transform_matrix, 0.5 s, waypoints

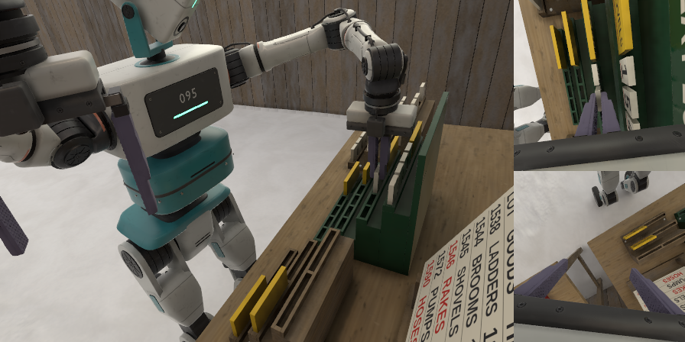R 390 -352 401, 0 0 -100, 52 86 0, 128. L 493 221 172, -2 10 -99, 99 14 0, 9. Base. Camera 740 -436 612, -59 62 -52, 77 63 -13
right matrix: -0.856 0.517 0.002 0.390 0.517 0.856 0.003 -0.352 0.000 0.004 -1.000 0.401; gripper: 0.128
left matrix: -0.140 0.990 -0.016 0.493 0.985 0.141 0.102 0.221 0.104 -0.002 -0.995 0.172; gripper: 0.009
base: 0.000 0.000 0.000

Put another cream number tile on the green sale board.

left matrix: -0.140 0.990 -0.015 0.493 0.985 0.141 0.103 0.221 0.104 -0.001 -0.995 0.163; gripper: 0.000
